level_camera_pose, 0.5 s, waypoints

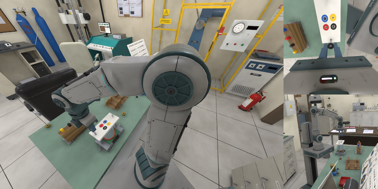R -254 445 246, 0 100 1, 87 0 -49, 21. Base. Camera 1528, 0 66 75, 100 0 0
R436611311500600501587500451021 B500500500

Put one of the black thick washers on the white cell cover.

R437615311500600501587500451001
